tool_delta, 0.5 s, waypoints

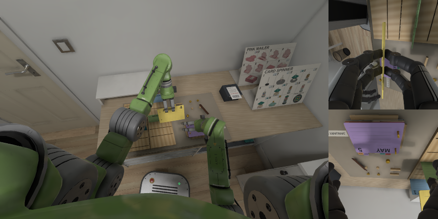R 200 706 327, -1 88 48, -98 8 -15, 126, tips 18 -91 136, 18 91 136, -18 91 136, -18 -91 136. L 30 621 375, 14 92 -38, -8 39 92, 0, tips 18 6 145, 18 -6 145, -18 -6 145, -18 6 145. Base. Camera 853, 0 86 52, 100 0 0

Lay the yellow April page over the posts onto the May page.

R475528473504470498500t500500500i500500501m500500500r500500500 L419517506514495502500t500480489i500530481m500530481r500470481 B500500500
